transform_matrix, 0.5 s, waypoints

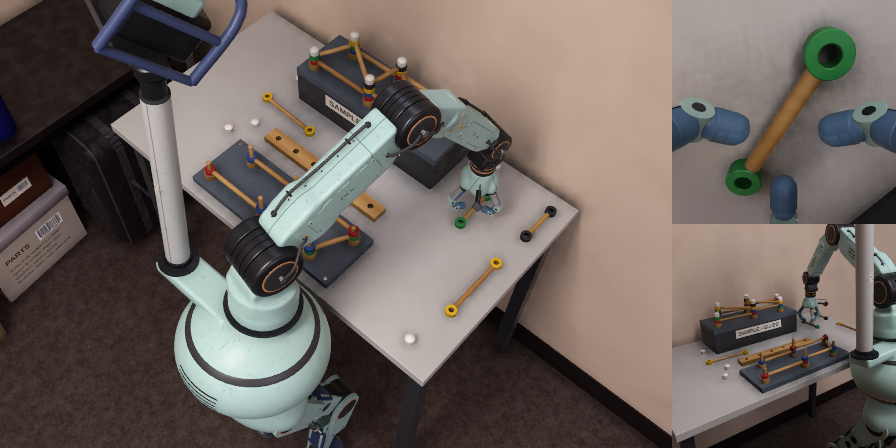R 550 -124 23, 0 0 -100, -3 100 0, 45, tips 0 -31 133, 26 16 132, -27 15 132. Base. Camera -475 -614 1576, 40 38 -83, 68 -74 -1
matrix: -0.999 -0.032 0.001 0.550 -0.032 0.999 0.000 -0.124 -0.001 0.000 -1.000 0.023; gripper: 0.045; thumb: 0.000 -0.031 0.133; index: 0.026 0.016 0.132; middle: -0.027 0.015 0.132
base: 0.000 0.000 0.000

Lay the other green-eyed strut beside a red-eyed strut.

matrix: -0.999 -0.041 0.001 0.549 -0.041 0.999 0.000 -0.123 -0.001 0.000 -1.000 -0.001; gripper: 0.010; thumb: 0.000 -0.014 0.133; index: 0.009 0.005 0.133; middle: -0.009 0.005 0.133
